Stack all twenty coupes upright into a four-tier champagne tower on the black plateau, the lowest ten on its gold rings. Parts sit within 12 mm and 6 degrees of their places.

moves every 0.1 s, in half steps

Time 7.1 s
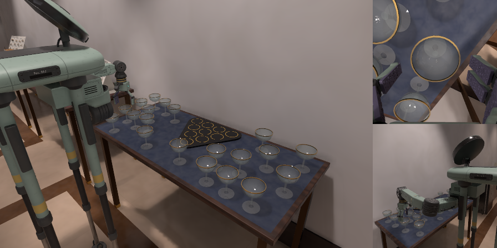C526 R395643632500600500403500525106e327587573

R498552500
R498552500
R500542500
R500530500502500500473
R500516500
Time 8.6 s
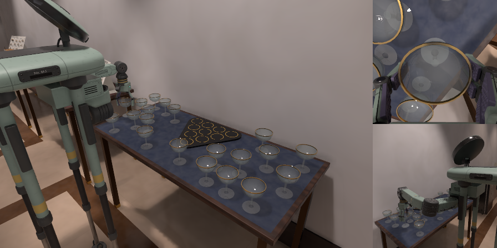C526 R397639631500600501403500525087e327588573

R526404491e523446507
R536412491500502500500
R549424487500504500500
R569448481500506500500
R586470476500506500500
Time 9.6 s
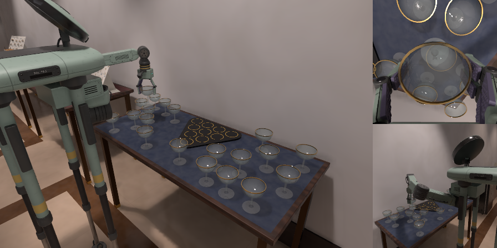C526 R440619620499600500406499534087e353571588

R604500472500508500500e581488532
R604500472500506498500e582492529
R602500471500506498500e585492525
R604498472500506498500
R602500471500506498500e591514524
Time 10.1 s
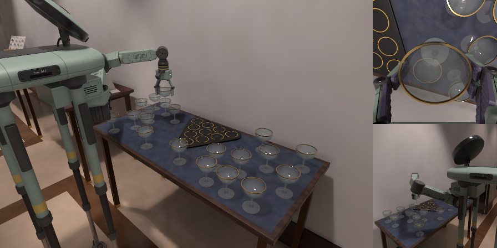C526 R468619612500600500408499540087e377568596

R602502471500508498500e595528523
R601504473500508500500e597520513
R604512472500506500500
R599522473502506498500
R597528472500506498500
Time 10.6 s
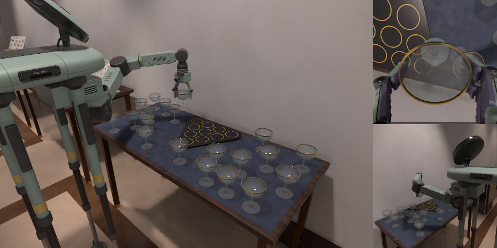C526 R496623604499600500411499546087e405573600

R597528474500506498500
R597530474502506498500
R597534474502506498500
R597536474500506498500
R595536474500506498500
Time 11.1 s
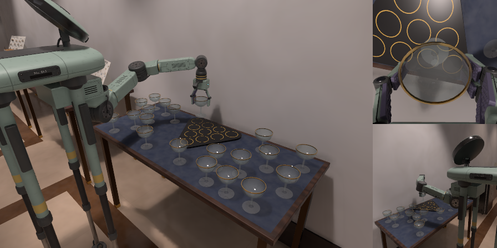C526 R521631598499600500413499550087e431579594

R597536474500508498500e591520455
R595536476502508498500e593518445
R586532478
R575530482503504496500
R555524489501504496500
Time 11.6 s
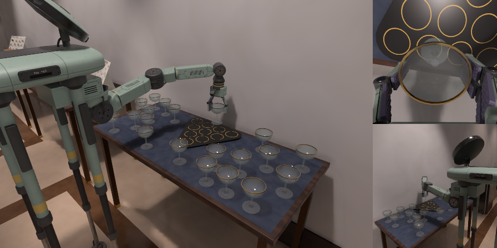C526 R547641590499600500417499555087e456586579

R534518493500502498500
R516510499
hold
hold
hold
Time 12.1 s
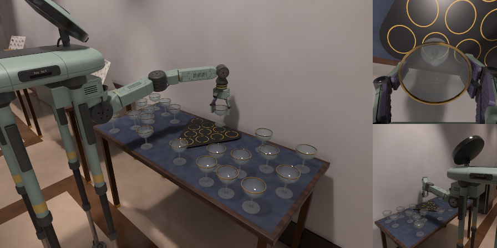C526 R550643590500600500417500556087e461589575

R498516500
R496532497
R498536498
R498530500
R498520500
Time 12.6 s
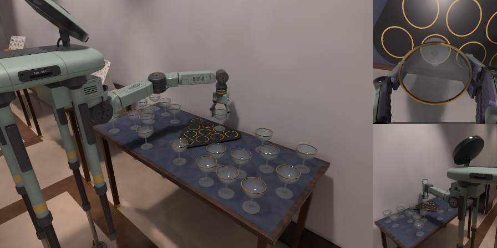C526 R549650590500600500417500556087e460592577

R500514500500502500519
hold
R500502500500500500500
hold
hold
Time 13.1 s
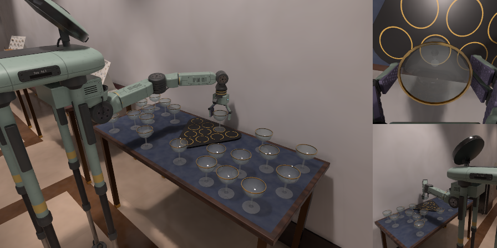C526 R549652590500600500417500556106e460593577

hold
R500496500
R500482500
R500462500
R500438498
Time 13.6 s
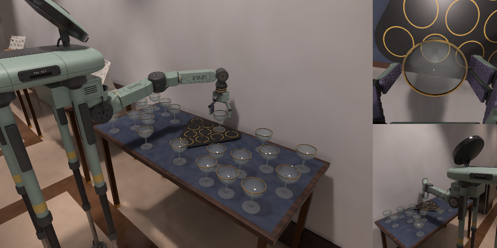C526 R549646590500600500417500556106e460591577

R500420492500498500500
R502422472498490502500
R504432450498482502500
R509460426498474502500
R507484412497468504500
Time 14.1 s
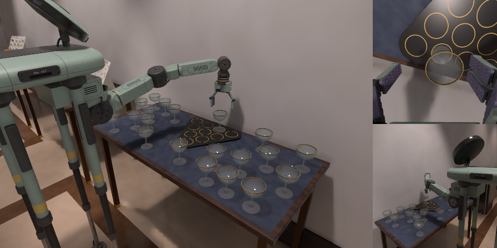C526 R550629577499600499409500542106e461582572

R508498400495464503500
R509506396494462501500
R508510398494462501500
R508510398494462501500
R510510396496462501500
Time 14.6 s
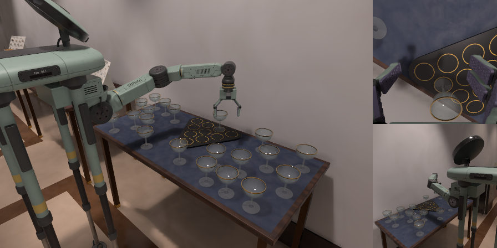C526 R553631548500600494400500507106e464581568

R510510398496462501500
R509510394494462499500
R508510400494464499500
R510508400494464499500e514492468
R510508396494462499500
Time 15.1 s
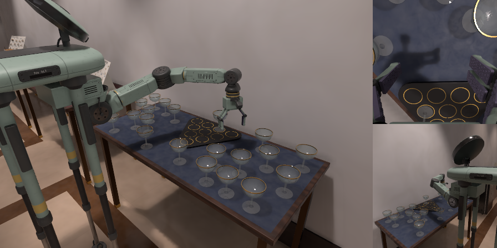C526 R556633523502600490403500475106e469580560

R509508394495462497500
R508510398495462497500
R510508400495462497500
R510508398495462497500
R509510406496466497500
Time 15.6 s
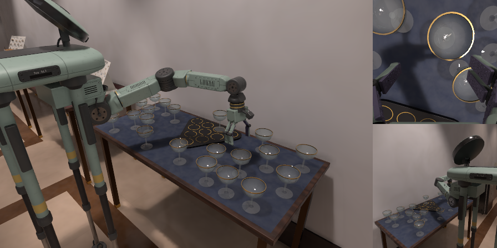C526 R559636492509599488420500439106e475579547

R508514418496470497500
R506516440496478497500
R503518462498486498500
R502512482
hold
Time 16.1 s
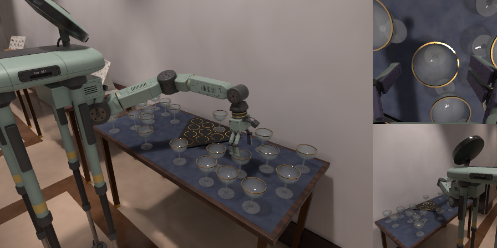C526 R560640480512599488430500428106e478580539

hold
hold
hold
R500520500
R500540498
R500550500
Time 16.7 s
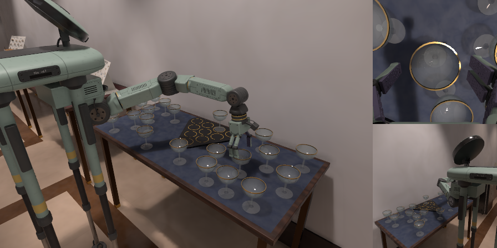C526 R560644480512599488430500428106e479582539

R500550500
R500542500
R500530500500500500473
R500516500
R500506500
